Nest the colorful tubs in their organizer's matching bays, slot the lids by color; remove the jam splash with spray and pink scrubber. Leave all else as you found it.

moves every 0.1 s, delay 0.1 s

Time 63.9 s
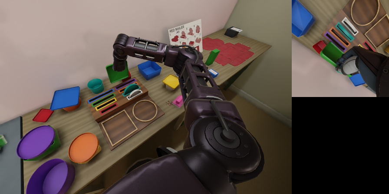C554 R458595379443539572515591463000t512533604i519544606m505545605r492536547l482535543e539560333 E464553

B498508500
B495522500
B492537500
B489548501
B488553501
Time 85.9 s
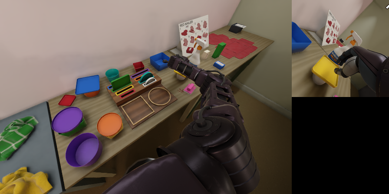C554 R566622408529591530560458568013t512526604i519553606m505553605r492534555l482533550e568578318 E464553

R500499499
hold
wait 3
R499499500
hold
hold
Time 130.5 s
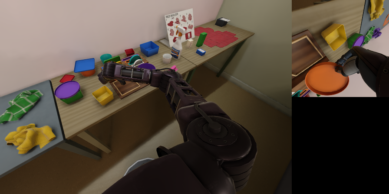C554 R445612371503550587417549474001t512530604i521543606m505544604r492536547l482535543e527582327 E464553

R504484514491520520500
R504484514491519520500
R504484515491519521500
R505484515491519521500
R505484514491518522500
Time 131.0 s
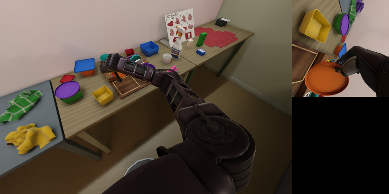C554 R448605378511566575401515501001t512530604i521543606m505544604r492536547l482535543e528583327 E464553

R505484514491517522500t506520492i497490495m500494497
R506484514491517522500
R506484515491517522500
R506484514491516523500
R506484515490516524500
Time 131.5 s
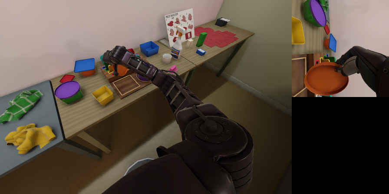C554 R450598386504580560407480532001t513529604i522542606m505544605r492536547l482535543e528586326 E464553

R506484515490515524500e501502499
R506484514490515523500
R507485513491514523500
R507486512491512522500
R505488511493510519500
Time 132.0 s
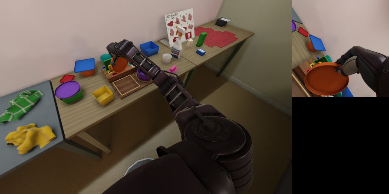C554 R453591393483587546433456559001t512529604i522542606m505544605r492536547l482535543e528588325 E464553

R504491508494508515500
R502495504497505508500t506521492i495490495
hold
hold
hold
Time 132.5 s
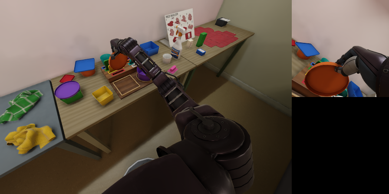C554 R454588397470586542450449570001t513530604i520543606m505544604r492536547l482535543e527589324 E464553

B502498500
B508491500
B516481500
B523471500
B530463500
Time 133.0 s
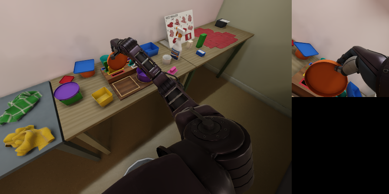C553 R454587397470586542450448569001t514531604i519544606m505544604r492536547l482535543e528589326 E464553

B535456500
Rt503519492i497488494 B538453500
B539451500
B539452500
B537454500
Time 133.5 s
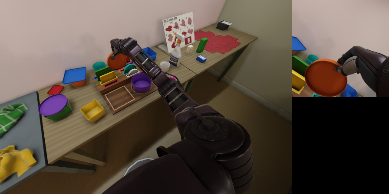C554 R454588397470586542450449570000t514532604i517545606m505544604r492536547l482535543e527589324 E464553

B534459500
Rt502517493i500487495 B528466500
B521474500
B513483500
hold
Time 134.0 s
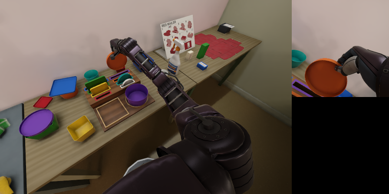C554 R454588396470586542450449570000t514532604i518545606m505544604r492536547l482535543e527589322 E464553

Rt501517493
hold
hold
R501501502500500501500
hold
